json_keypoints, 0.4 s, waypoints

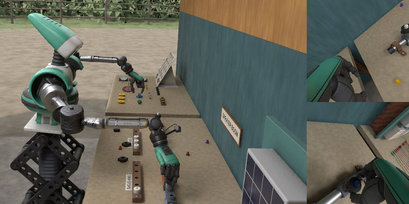R 567 -587 948, 0 0 -100, 49 -87 0, 17, tips 13 24 124, 15 68 125, 6 45 63, -10 43 56, -22 42 51. L 447 447 1030, 1 0 -100, -100 1 -1, 23, tips 15 -20 124, 15 -73 125, 7 -43 74, -10 -40 66, -21 -39 60. Base. Camera 408 -1854 1632, 6 96 -28, 100 -5 4
{"right": {"points": [567.1, -586.7, 1067.5, 557.4, -570.3, 947.6, 575.7, -602.9, 947.5], "thumb": [13.3, 24.0, 124.1], "index": [14.6, 68.3, 124.8], "middle": [6.3, 44.7, 62.6], "ring": [-10.1, 43.0, 56.1], "little": [-22.2, 41.5, 50.7]}, "left": {"points": [446.4, 446.3, 1149.7, 426.1, 446.8, 1029.6, 468.7, 446.6, 1029.9], "thumb": [14.6, -20.3, 123.8], "index": [14.9, -72.8, 125.3], "middle": [6.7, -43.2, 74.2], "ring": [-9.6, -40.2, 65.9], "little": [-21.0, -39.1, 59.7]}, "base": [0.0, 0.0, 0.000]}

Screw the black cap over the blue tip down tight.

{"right": {"points": [568.8, -585.6, 1069.8, 558.5, -567.4, 949.9, 578.4, -603.2, 949.8], "thumb": [13.4, 20.9, 124.3], "index": [14.6, 69.9, 125.0], "middle": [6.3, 44.7, 62.5], "ring": [-10.2, 42.9, 55.9], "little": [-21.7, 41.6, 51.0]}, "left": {"points": [435.8, 388.1, 1159.0, 419.8, 389.5, 1038.8, 454.1, 387.5, 1039.2], "thumb": [15.2, -29.5, 123.3], "index": [15.4, -63.1, 123.9], "middle": [6.6, -43.3, 73.7], "ring": [-9.7, -39.5, 65.4], "little": [-21.6, -39.0, 59.1]}, "base": [0.1, -0.2, 0.000]}
